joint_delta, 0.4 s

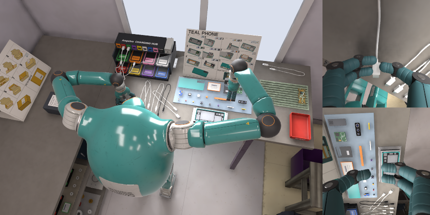R joints 48 100 -40 113 -79 85 29, 360 -428 193, -1 1 -100, -100 -1 1, 18, tips 0 -18 129, 12 17 130, -12 17 131. L joints 60 59 -70 128 -110 84 25, 305 167 27, -4 -2 -100, 56 -83 0, 7, tips 0 14 128, 12 -7 130, -12 -13 130. Torso joints 485. Base. Camera -354 -322 1348, 44 18 -88, 21 -97 -9

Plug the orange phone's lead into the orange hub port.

R500500500500500500500501t500500500i500500500m500500500 L488632582518594502648493t500488493i500509495m500510495 B500500500
